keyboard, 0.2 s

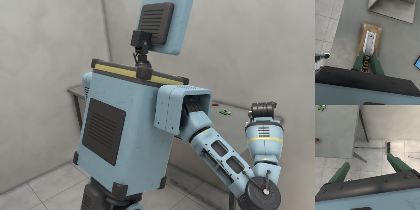R 419 529 913, 31 79 52, 86 0 -51, 110. L 99 655 1461, -35 86 37, 72 -1 70, 24. Base. Camera 701, -2 36 93, 100 6 0

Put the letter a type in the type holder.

L> z3
